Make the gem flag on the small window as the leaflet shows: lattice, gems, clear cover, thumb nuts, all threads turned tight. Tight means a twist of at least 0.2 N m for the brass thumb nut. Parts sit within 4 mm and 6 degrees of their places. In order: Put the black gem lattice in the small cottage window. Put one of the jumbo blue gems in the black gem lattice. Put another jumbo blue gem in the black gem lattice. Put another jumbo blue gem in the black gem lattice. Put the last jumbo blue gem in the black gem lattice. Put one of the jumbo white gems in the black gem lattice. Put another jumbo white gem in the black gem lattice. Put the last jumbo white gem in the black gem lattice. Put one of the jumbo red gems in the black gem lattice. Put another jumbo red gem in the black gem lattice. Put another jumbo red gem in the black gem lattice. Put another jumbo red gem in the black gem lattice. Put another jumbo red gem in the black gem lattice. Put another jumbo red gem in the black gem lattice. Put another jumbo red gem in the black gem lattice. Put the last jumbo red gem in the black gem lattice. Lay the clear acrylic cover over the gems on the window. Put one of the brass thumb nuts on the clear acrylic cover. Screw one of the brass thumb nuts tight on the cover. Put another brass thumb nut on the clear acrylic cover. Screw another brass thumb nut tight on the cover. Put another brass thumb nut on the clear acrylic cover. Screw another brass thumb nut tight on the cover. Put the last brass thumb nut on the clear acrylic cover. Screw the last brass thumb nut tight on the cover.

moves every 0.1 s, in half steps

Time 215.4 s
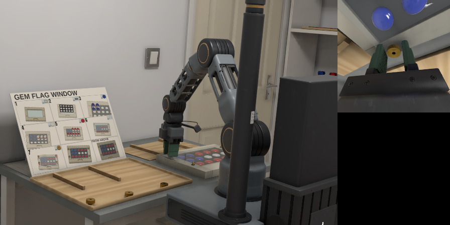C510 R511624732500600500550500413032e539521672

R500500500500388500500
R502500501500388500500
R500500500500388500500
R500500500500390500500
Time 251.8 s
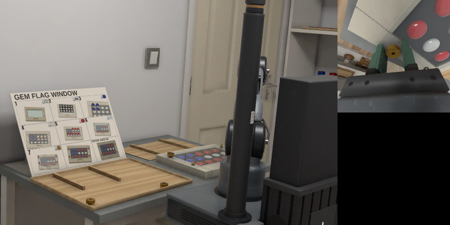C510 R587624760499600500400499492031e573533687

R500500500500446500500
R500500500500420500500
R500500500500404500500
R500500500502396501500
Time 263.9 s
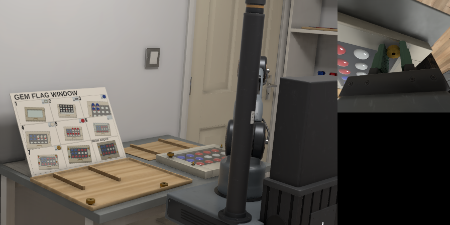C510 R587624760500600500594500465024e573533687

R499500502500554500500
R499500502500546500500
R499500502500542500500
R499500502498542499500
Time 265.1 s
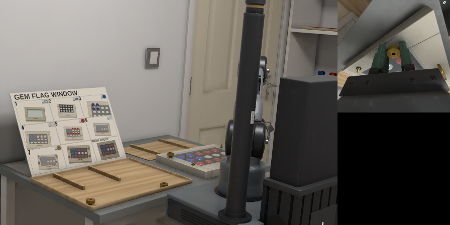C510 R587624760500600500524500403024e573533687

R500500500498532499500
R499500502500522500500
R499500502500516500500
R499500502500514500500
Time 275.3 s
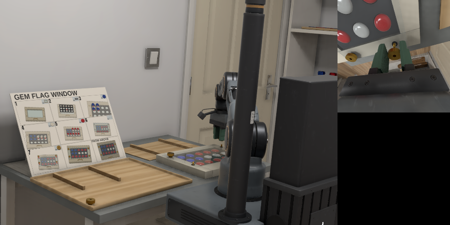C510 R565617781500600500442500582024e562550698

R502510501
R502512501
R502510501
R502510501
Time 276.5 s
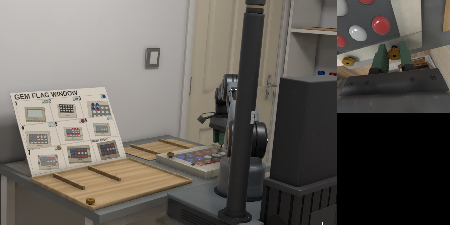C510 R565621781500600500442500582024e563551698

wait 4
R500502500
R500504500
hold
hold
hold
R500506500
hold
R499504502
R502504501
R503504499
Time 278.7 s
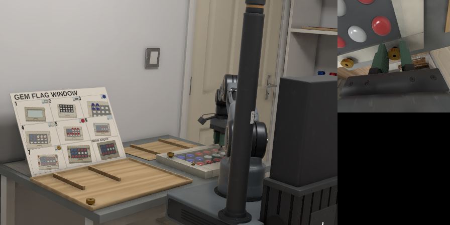C510 R565623781500600500442500582024e563552698

hold
R498504499
hold
R500506500
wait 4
R500504500
R500500500
hold
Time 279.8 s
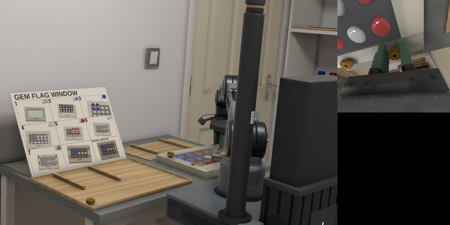C510 R565623781500600500442500582024e563552699

hold
hold
hold
R500500500500500500510
R500500500500500500507
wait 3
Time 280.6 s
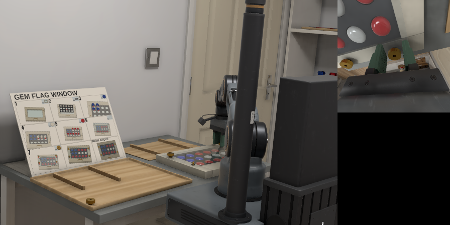C510 R565623781500600500442500582031e563552699

hold
hold
R503500502
R507500504
R508500506
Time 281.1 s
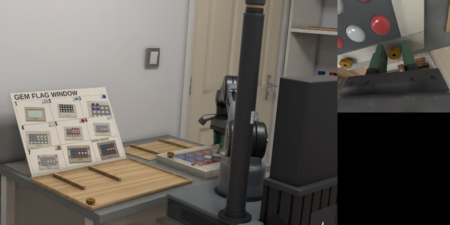C510 R566623781500600500442500582031e563553699

R508500506
hold
hold
R500500500500500500489
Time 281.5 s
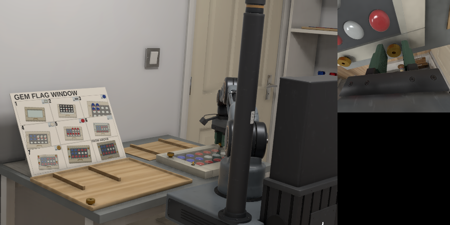C510 R567623782500600500442500582031e564554699

hold
hold
hold
R500500500
hold
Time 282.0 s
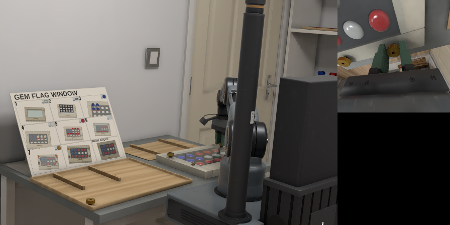C510 R567623782500600500442500582024e564555699

hold
R500500500500526500500
R500500500500554500500
R500500500500578500500
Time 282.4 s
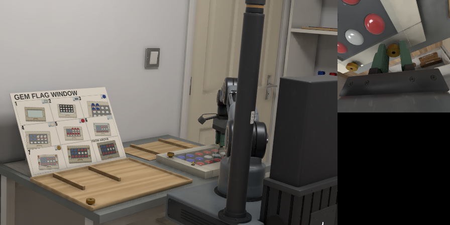C510 R567623782500600500466500594024e564555699

R500500500500594500500
R500500500500604500500
R500502500500606500500
R499502502500604500500
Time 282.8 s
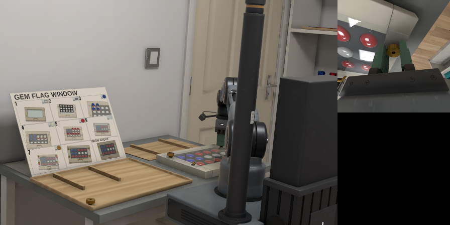C510 R567623782500600500540500591024e564554699

R499502502500602500500
R501502503500602500500
R501502503500604500500
R501502503500604500500
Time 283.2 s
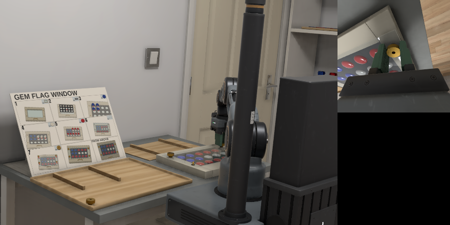C510 R567623782500600500593500538024e564554699

R501502503500604500500
R501502503500604500500
R501502503500606500500
R502502504500604500500
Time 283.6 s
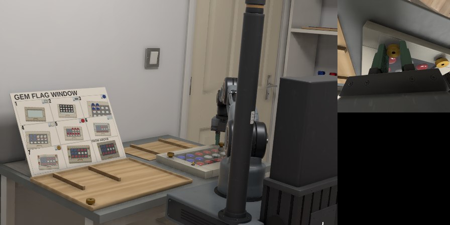C510 R567623782500600500592500462024e564554699

R502502504500604500500
R502502504500606500500
R503502502501604498500
R503502502501604498500
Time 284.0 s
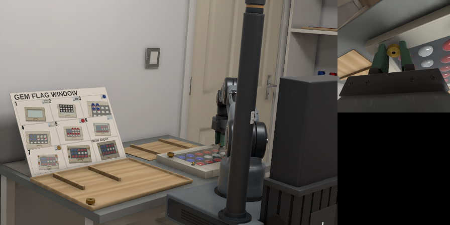C510 R567623782500600500540500408024e564555699

R503502502500606500500
R503502502500604500500
R503502502500604500500
R503502502500604500500
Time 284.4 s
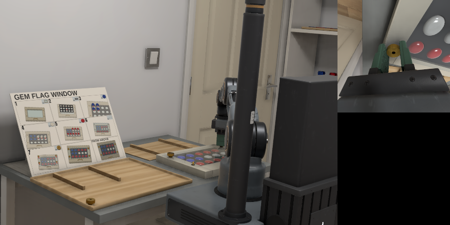C510 R567623782499600500464500407024e564555699

R504502501500604500500
R503502499500606500500
R503502499498602499510
R503502499498586499507
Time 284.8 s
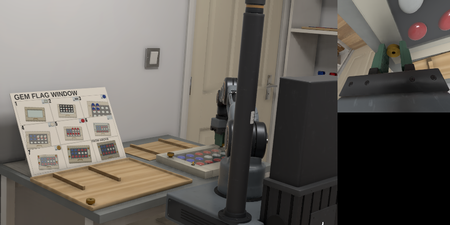C510 R567623782500600500410500456025e564555699

R503502499500568500500
R502500501500540500500
hold
hold
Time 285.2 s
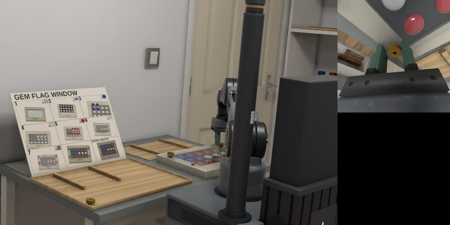C510 R568623782500600500402500480031e564555700

hold
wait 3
R500500500500474500500
R500500500500444500500
R500500500500418500500
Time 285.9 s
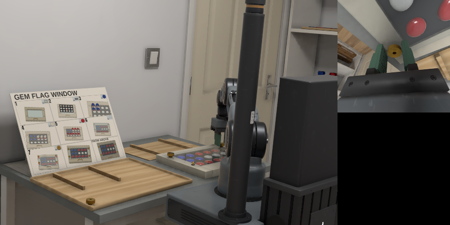C510 R567623782500600500408500460031e564555700

R498500499500404500500
R498500499500396500500
R500500500500394500500
R502500501500392500500
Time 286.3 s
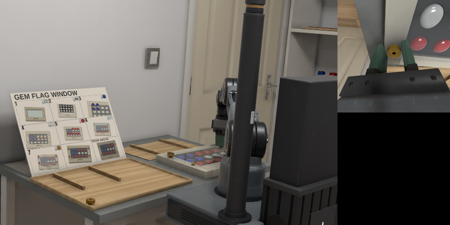C510 R567623782500600500460500408031e564555700

R500500500500394500500
R500500500500394500500
R500500500500392500500
R500500500500392500500
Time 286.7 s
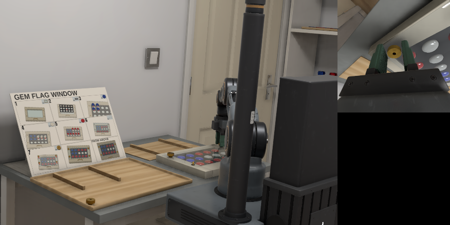C510 R567624782500600500537500407031e564555700

R501500498500392500500
R500498500500394500500
R500500500500394500500
R500500500500394500500
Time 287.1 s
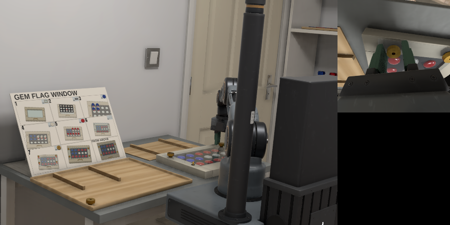C510 R567623782500600501592500462031e564555699

R500500500500394500500
R500500500500392500500
R500500500500392500500
R500500500500394500500
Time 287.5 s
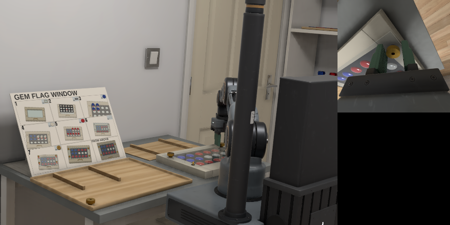C510 R567623782500600501592500539031e564555699

R500500500500394500500
R500500500500392500500
R500500500500394500500
R500500500500394500500
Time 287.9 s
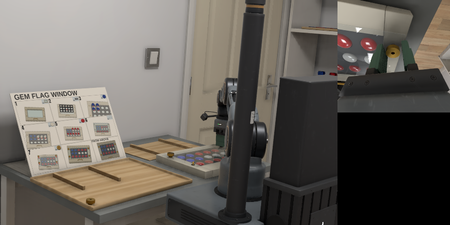C510 R567623782500600500537500593031e564555700

R500500500501394498500
R500500500501392498500
R498498499500396500489
R498500499500412500500
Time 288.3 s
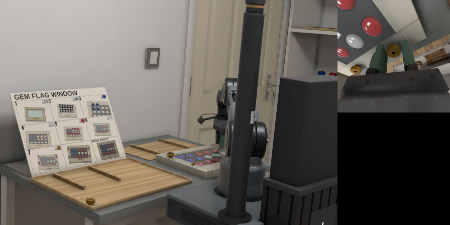C510 R567624782500600500461500592031e564555699

R500500500500430500500
R500500500500460500500
hold
hold
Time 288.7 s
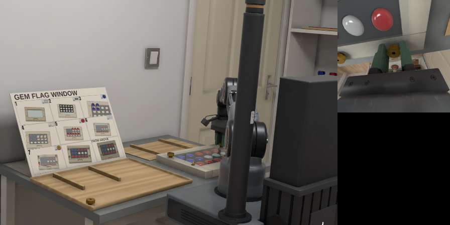C510 R567624782500600500433500574025e564555699

hold
hold
hold
R500500500500526500500
R500500500500556500500
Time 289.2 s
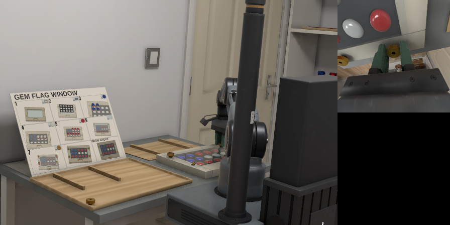C510 R567624782500600500443500582025e564555699

R500500500500582500500
R500500500500598500500
R500500500500604500500
R500500500500608500500
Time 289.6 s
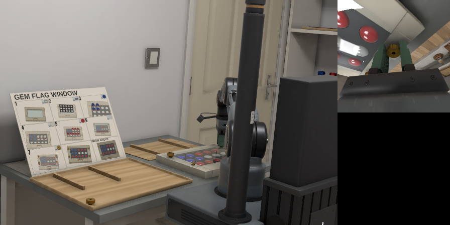C510 R567624782500600500511500599025e564554699

R500500500500608500500
R502500501500606500500
R501500503500606500500
R501500503500608500500
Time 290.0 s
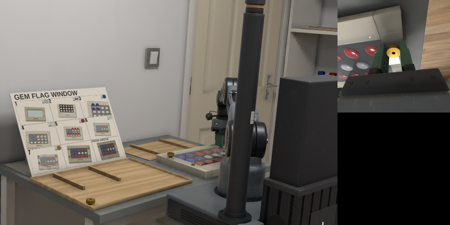C510 R567624782500600500579500562025e564555699

R501500503500606500500
R501500503500608500500
R501500503500608500500
R501500503502606501500
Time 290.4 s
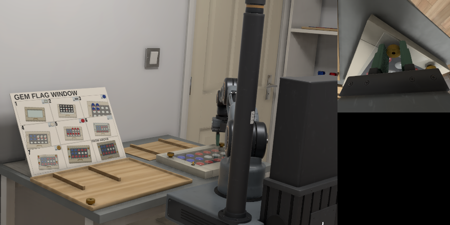C510 R567624782500600500599500487025e564555700

R501500503502606501500
R502500504500608500500
R503500502500606500500
R503500502501608498500
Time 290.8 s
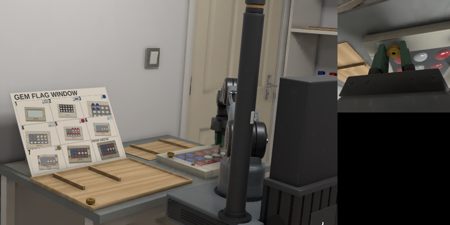C510 R567624782500600500560500420025e564555700

R502500501501608498500
R502500501500606500500
R502500501500606500500
R502500501500606500500
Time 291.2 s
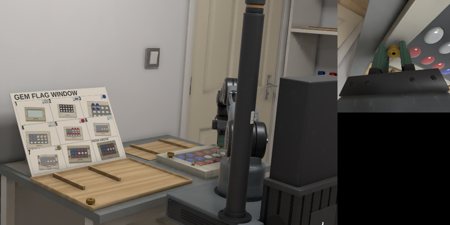C510 R567624782500600500485500401024e564555700

R502500501500608500500
R502500501500608500500
R502500501500606500500
R502500501500604500510
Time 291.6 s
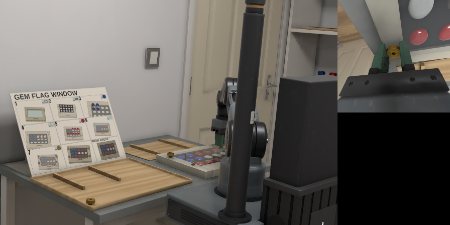C510 R567624782500600500420500441024e564555699

R502500501500590500507
R502500501500570500500
R502500501500538500500
R500502500500514500500
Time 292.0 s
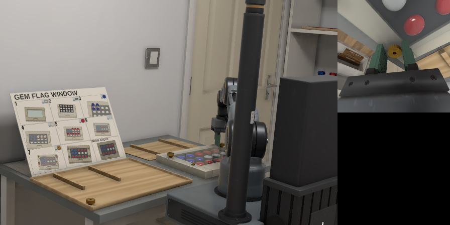C510 R567624782500600501402500479031e564554699

hold
hold
hold
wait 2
R500498500500472500500
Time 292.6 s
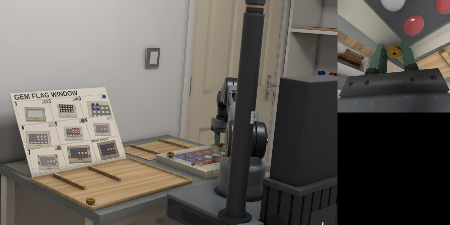C510 R567624782500600501403500478031e564554699

R500498500500444500500
R500500500500420500500
R500500500500402500500
R500500500500394500500
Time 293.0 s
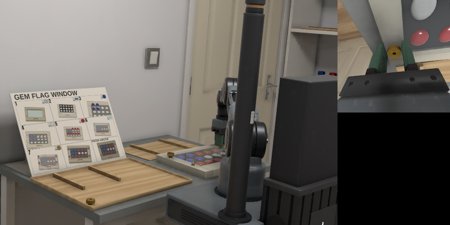C510 R567624782500600501435500424031e564555699

R500500500500394500500
R500500500500394500500
R500500500500392500500
R500500500500394500500
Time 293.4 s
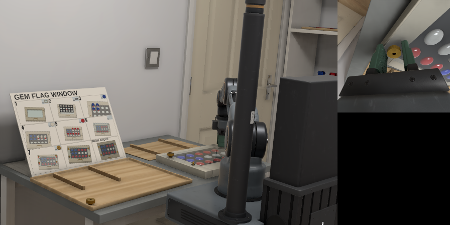C510 R567624782500600500509500400031e564555700

R500500500500394500500
R500500500500392500500
R500500500500394500500
R500500500500394500500
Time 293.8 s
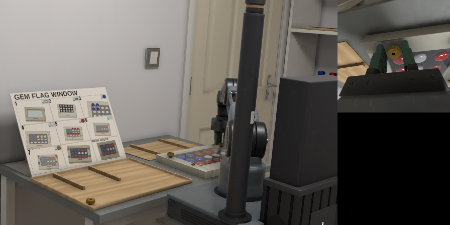C510 R567624782500600500577500436031e564555700

R500500500500392500500
R500500500500392500500
R500500500500394500500
R500500500500394500500
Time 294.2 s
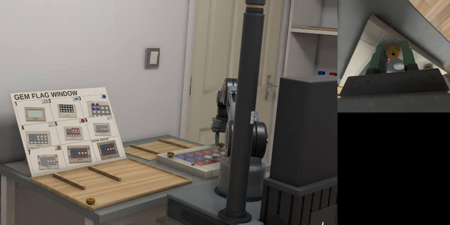C510 R567624782500600500599500511031e564555700

R500498500502394501500
R500498500502394501500
R500500500500394500500
R500502500498392499500
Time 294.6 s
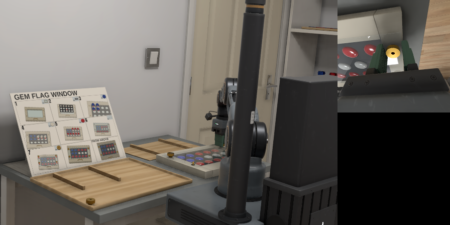C510 R567624782500600500562500578031e564555700

R500500500500394500500
R500498500502394501500
R500500500500394500500
R500500500501392498500
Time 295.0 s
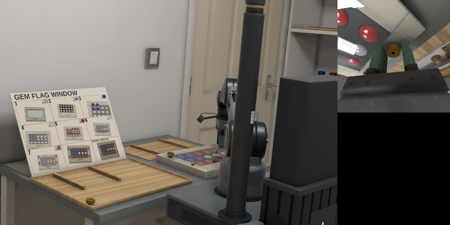C510 R567624782500600500488500599031e564555700

R500500500500396500489
R500498500500412500500
R500500500500432500500
R500500500500462500500
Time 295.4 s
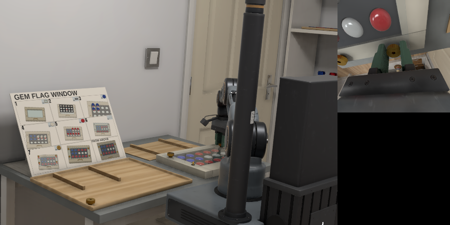C510 R567624782500600500434500575025e564555700

R498500499500486500500
hold
hold
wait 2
R500500500500528500500
